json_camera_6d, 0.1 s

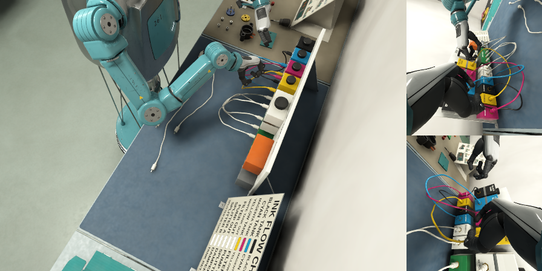R 193 -204 1147, 36 63 68, 80 -59 12, 11, tips 18 29 107, 18 66 107, 6 43 74. L 255 -365 1217, 39 64 66, 7 -73 67, 11, tips 18 -29 107, 17 -65 108, 7 -43 74. Base. Camera 1088, 6 -43 -90
{"right": {"position": [0.193, -0.204, 1.147], "rotation": [-0.479, -0.502, 0.720, 0.800, -0.588, 0.122], "gripper": 0.011, "thumb": [0.018, 0.029, 0.107], "index": [0.018, 0.066, 0.107], "middle": [0.006, 0.043, 0.074]}, "left": {"position": [0.255, -0.365, 1.217], "rotation": [-0.916, 0.217, 0.337, 0.074, -0.735, 0.674], "gripper": 0.011, "thumb": [0.018, -0.029, 0.107], "index": [0.017, -0.065, 0.108], "middle": [0.007, -0.043, 0.074]}, "base": [0.000, 0.000, 0.000]}

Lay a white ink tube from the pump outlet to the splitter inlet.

{"right": {"position": [0.171, -0.186, 1.139], "rotation": [-0.359, -0.576, 0.734, 0.877, -0.476, 0.056], "gripper": 0.011, "thumb": [0.018, 0.028, 0.106], "index": [0.018, 0.065, 0.107], "middle": [0.006, 0.043, 0.075]}, "left": {"position": [0.245, -0.362, 1.217], "rotation": [-0.907, 0.345, 0.242, -0.095, -0.727, 0.680], "gripper": 0.010, "thumb": [0.018, -0.028, 0.107], "index": [0.018, -0.066, 0.108], "middle": [0.007, -0.043, 0.074]}, "base": [0.000, 0.000, 0.000]}
